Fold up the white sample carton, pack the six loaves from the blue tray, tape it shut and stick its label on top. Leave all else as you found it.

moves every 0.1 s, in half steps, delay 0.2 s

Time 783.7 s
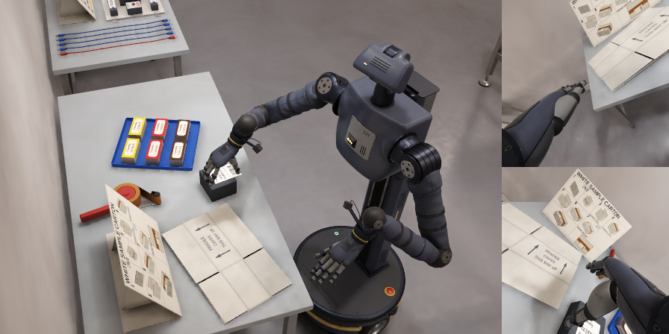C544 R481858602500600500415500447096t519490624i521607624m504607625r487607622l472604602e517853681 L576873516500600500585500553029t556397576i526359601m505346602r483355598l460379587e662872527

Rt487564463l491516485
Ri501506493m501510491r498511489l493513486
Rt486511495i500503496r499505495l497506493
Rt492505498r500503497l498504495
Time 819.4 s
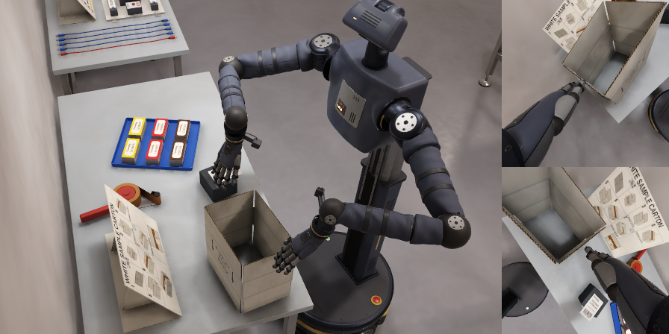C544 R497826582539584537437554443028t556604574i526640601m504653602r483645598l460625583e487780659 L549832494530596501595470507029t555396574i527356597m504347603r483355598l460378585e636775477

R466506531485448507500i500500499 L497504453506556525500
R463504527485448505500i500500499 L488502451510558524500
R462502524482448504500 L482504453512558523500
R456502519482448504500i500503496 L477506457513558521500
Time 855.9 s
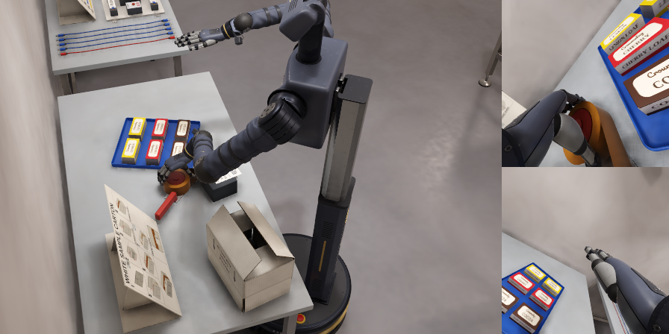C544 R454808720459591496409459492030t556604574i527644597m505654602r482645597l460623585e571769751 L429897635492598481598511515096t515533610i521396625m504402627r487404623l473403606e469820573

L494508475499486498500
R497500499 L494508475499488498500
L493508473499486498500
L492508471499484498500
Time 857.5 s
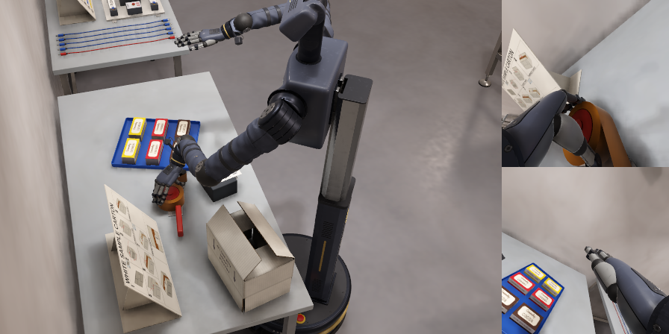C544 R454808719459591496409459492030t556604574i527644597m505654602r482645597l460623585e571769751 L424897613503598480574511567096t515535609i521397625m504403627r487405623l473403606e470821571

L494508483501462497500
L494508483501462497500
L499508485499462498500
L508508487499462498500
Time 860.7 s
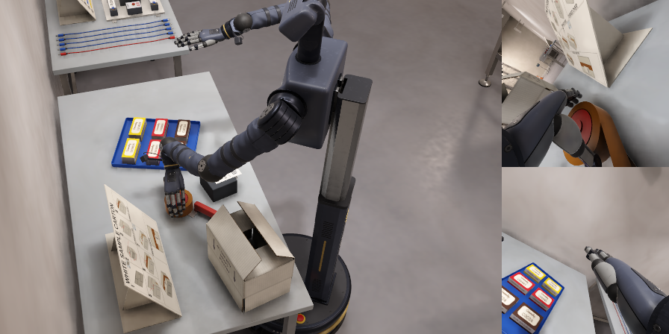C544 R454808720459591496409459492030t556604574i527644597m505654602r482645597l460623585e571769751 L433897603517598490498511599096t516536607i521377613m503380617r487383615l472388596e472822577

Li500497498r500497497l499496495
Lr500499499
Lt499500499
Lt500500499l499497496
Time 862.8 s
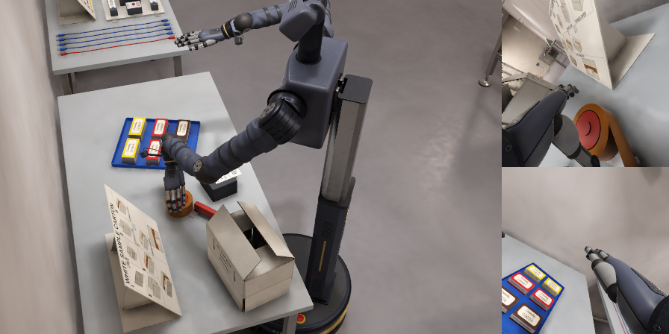C544 R454808720459591497409459492030t556604574i527644597m505654602r482645597l460623585e571769751 L434891603517598491498510600096t516536606i521370607m504370608r487369605l470377586e467818571

L477416525506532525500e456438475
L471414533507536527500e466446482
L466414537510536528500e472452486
L465412539512534528500e475452488
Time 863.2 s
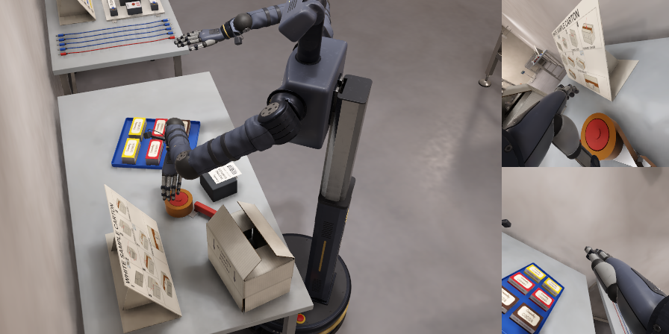C544 R454808720459591496409459492030t556604574i527644597m505654602r482645597l460623585e571769751 L431875606504600491510508599096t516536606i521370607m504370608r487369605l470377586e455804564

L465410539513534525500
L465408539513532525500
L467408541515532525500
L468410543517532524500e482450479
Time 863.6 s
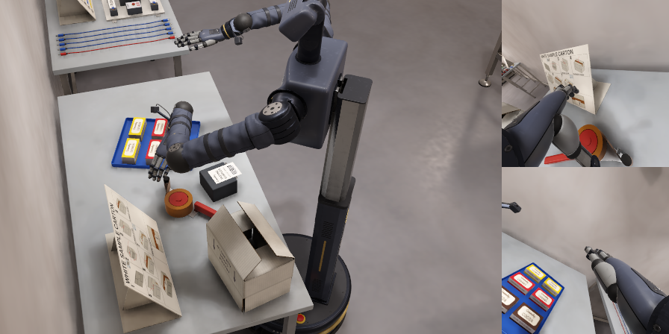C544 R454808720459591496409459492030t556604574i527644597m505654602r482645597l460623585e571769751 L422854615481598502537505593096t516536606i521370607m504370608r487369605l470377586e449794561

L466410543520534523500e484448478
L465412541522536520500e488454472
L469416540522536520500e495472468
L474426536524534519500e500480462
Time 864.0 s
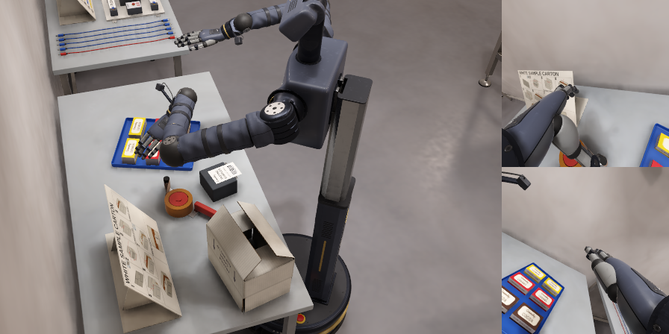C544 R454808720459591496409459492030t556604574i527644597m505654602r482645597l460623585e571769751 L414835625467592521558503581096t516536606i521370607m504370608r487369605l470377586e445784557

L480442528520530516500
L487462517517522511500
L492480509511512507500
hold
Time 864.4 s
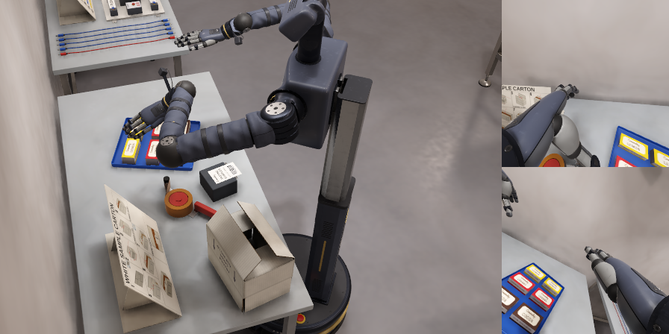C544 R454808719459591496409459492030t556604574i527644597m505654602r482645597l460623585e571769751 L408819634463582543576500565096t516536606i521370607m504370608r487369605l470377586e445778550

hold
L500500500500500500500
hold
B500500503
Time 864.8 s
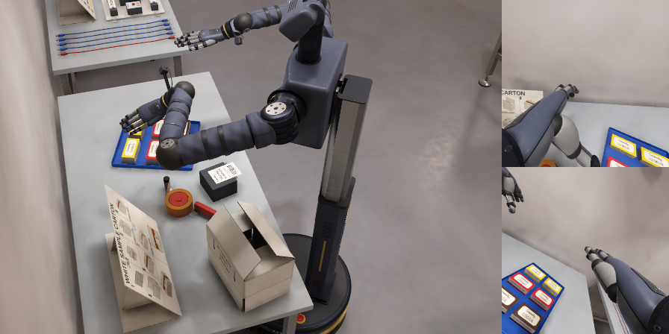C544 R454808720459591497409459492030t556604574i527644597m505654602r482645597l460623585e571769751 L407816635463579549580500560096t516536606i521370607m504370608r487369605l470377586e445778547

B500500513
B500500528
R499500496 L499500496 B500500544
R496500495 B500500556
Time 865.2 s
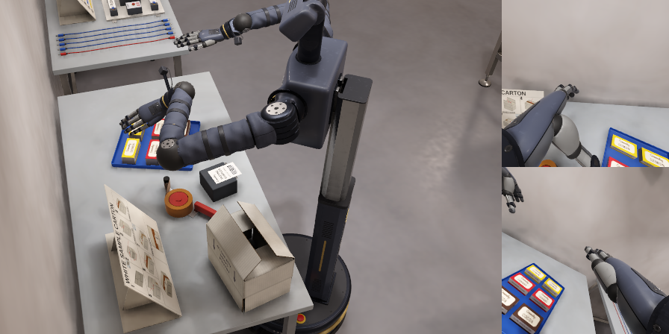C544 R453808718459591496409459491030t556604574i527644597m505654602r482645597l460623585e569769751 L407816633462579548579500561096t516536606i521370607m504370608r487369605l470377586e446778546

R496498493 L497500492 B500500565
B500500571
L501500497 B500500574
B500500574
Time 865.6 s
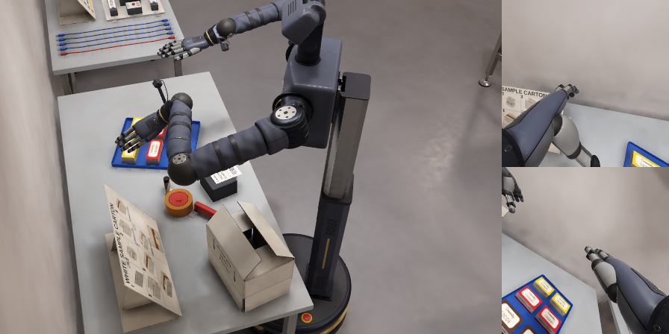C544 R437808700461591490412459477030t556604574i527644597m505654602r482645597l460623585e547769751 L405816609455579542568500573096t516536606i521370607m504370608r487369605l470377586e457778529

B500500571
B501500565
B501500556
R501500502 L501500502 B500500545
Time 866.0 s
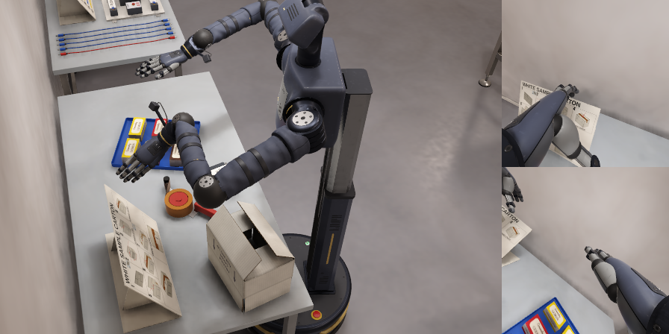C544 R422808675463591482418459460030t556604574i527644597m505654602r482645597l460623585e517769745 L409816579448579533553500585096t516536606i521370607m504370608r487369605l470377586e478778508

L501500504 B500500532
L502498506 B500500516
R502500506 L500498506 B497500502
B487500492
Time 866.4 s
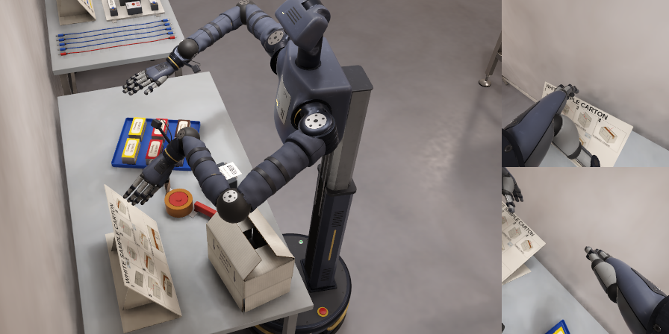C544 R414808653467591477425460448030t556604574i527644597m505654602r482645597l460623585e499769738 L415816556444579524539500592096t516536606i521370607m504370608r487369605l470377586e493778498

B474500484
R510496503 B460501477
L514492504 B450501470
B442502468
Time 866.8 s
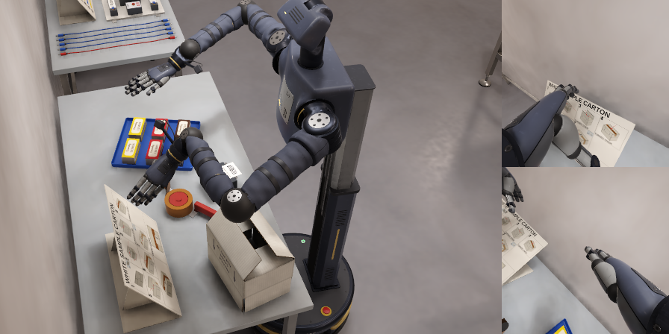C544 R417809654467592477425460448030t556604574i527644597m505654602r482645597l460623585e505769739 L419817557444579524539499592096t516536606i521370607m504370608r487369605l470377586e497778500

R510496503 B438502466
B436502466
B438502468
R497500497 B443502470
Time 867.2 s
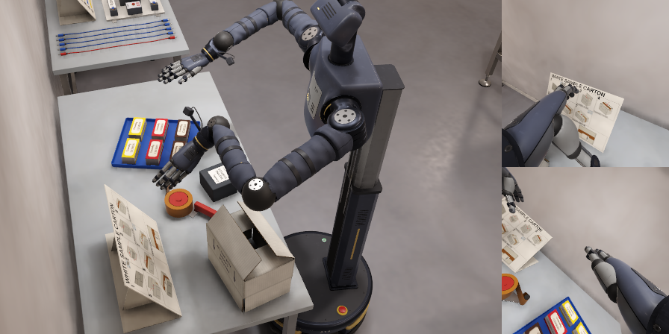C544 R447808671465591480421459455030t556604574i527644597m505654602r482645597l460623585e540769747 L440816574446579529547500588096t516536606i521370607m504370608r487369605l470377586e511778510

B451502474
B462501481
B474501488
R490504495 B487501495
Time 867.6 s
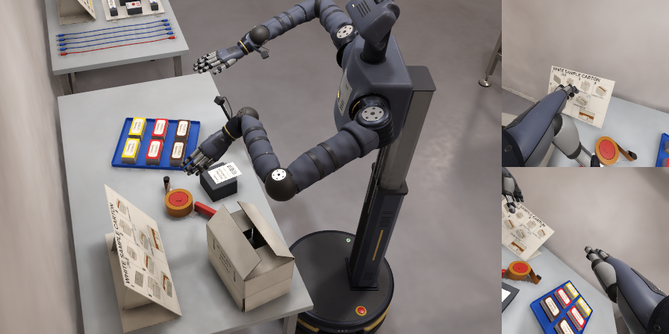C544 R478808684463591483417459462030t556604574i527644597m505654602r482645597l460623585e577769752 L462815589449579534555500584096t516536606i521370607m504370608r487369605l470377586e526778518

hold
R490504497 L490504497
hold
hold
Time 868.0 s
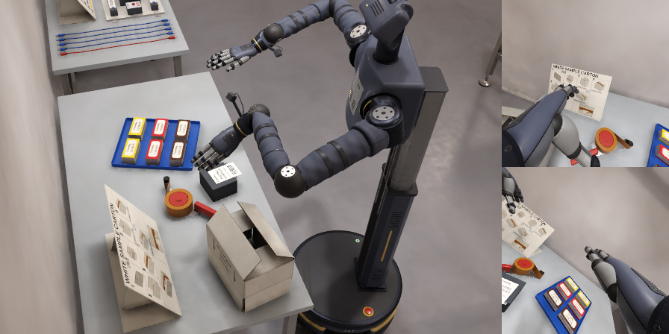C544 R486808687462591484416459464030t556604574i527644597m505654602r482645597l460623585e587769753 L468816593449579535557500582096t516536606i521370607m504370608r487369605l470377586e530778521

hold
L504498501
hold
hold
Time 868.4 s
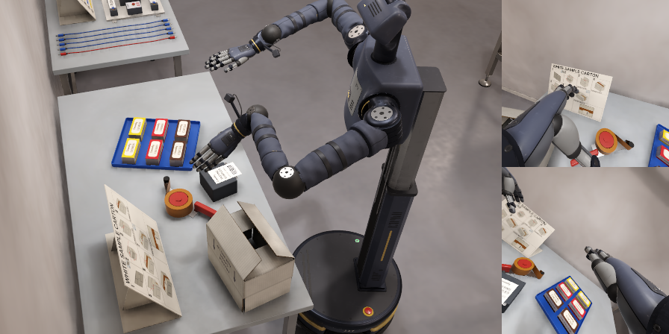C544 R485808687463591484416459464030t556604574i527644597m505654602r482645597l460623585e586769753 L467816592450579535557500582096t516536606i521370607m504370608r487369605l470377586e531778520

hold
hold
L503514501t499495505i500508506m500507506r500507506l502507507 B500500500
L500534500t500488510i500513510m500512510r500513510l502512511
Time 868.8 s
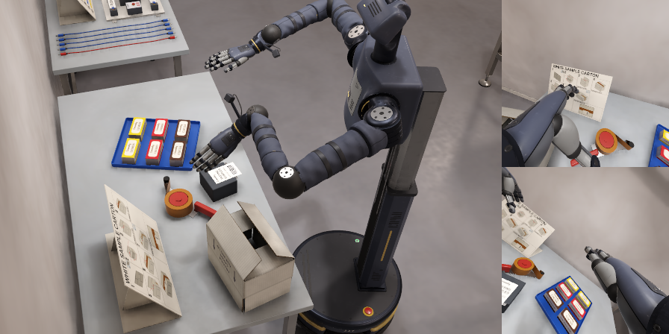C544 R485808687463591484416459464030t556604574i527644597m505654602r482645597l460623585e586769753 L467816592450579535557500582096t516536606i521370607m504370608r487369605l470377586e531778520

L498562501500498500500i500513510m500512510r500513510l501512511
L496584501t500491507i500512509m500512509r500513509l500511509e506540513
L499602503500498500500t500494504i500512508m500512508r500512508l500512507e506542517
L499606503t500496502i500513507m500513506r500512506l500512507e508546518
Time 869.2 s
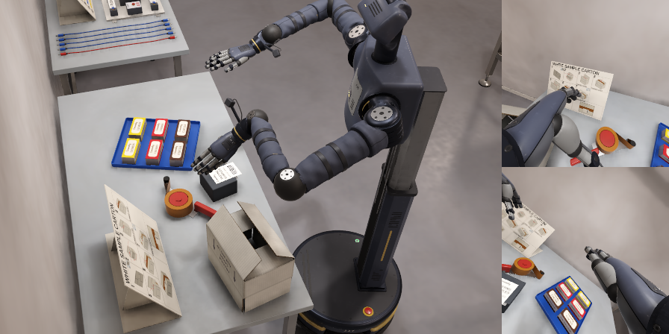C544 R485808687463591484416459464030t556604574i527644597m505654602r482645597l460623585e586769753 L467823592449579535556500583096t515527614i521381616m504380617r488380613l472390598e531782521

L499608503501498502500t500496502i500515505m500513504r500513503l500507504e510550522
L499610503501496502500t500495502i500514502m500513501r500513501e511550526
L499610503t500491505i500511501m500512501r500512500l500505502e519562530
L499608503500498500500t500491504i500511500m500512500r500512500l500510503e527572531
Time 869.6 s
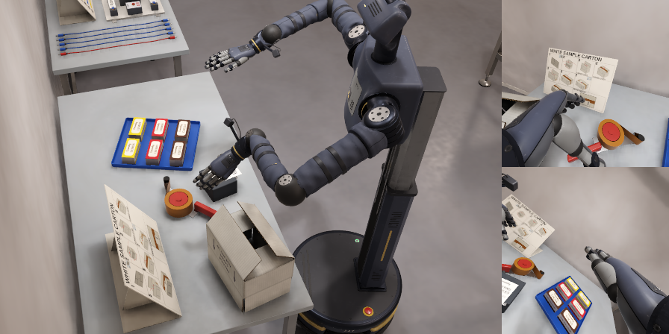C544 R485808687463591484416459464030t556604574i527644597m505654602r482645597l460623585e586769753 L466842593449579534555500583096t515521618i521394624m504393624r488393621l472402605e533791525

L499602503500498500500t500489504i500511500m500512500r500512500e536576532
L499592503500498500500t500489502i500511500m500512500r500511500l500508501e531562534
L501570502500498500500t500488501i500503500m500505500r500505500e527548529
L500546500t500487500i500503500m500504500r500503500e522536520
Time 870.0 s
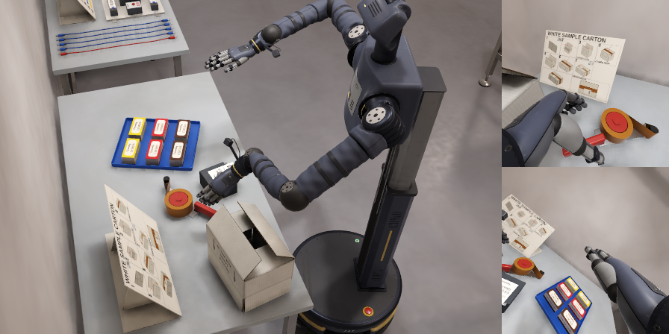C544 R485808687463591484416459464030t556604574i527644597m505654602r482645597l460623585e586769753 L466868593448579533554500584084t515510623i521412626m504410625r488411621l472412609e538806531

L499522498t500489500m500502500e514520510
Li500499500m500501500
Lt500491500i500506499m500504499r500501500
Lt500498500i500501500m500501500
